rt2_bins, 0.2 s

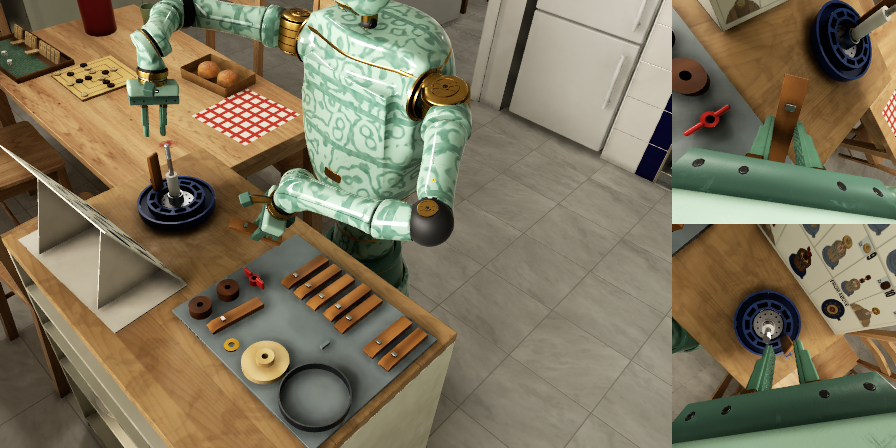R 477 -283 239, 19 7 -98, 91 -38 15, 27. L 420 27 91, 12 -54 -83, -73 -61 30, 27. Base. Camera 1035 870 1033, -54 -52 -66, -71 70 4

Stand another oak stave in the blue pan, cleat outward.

0 126 141 127 127 122 156 193 132 120 134 115 116 106 255 128 128 128
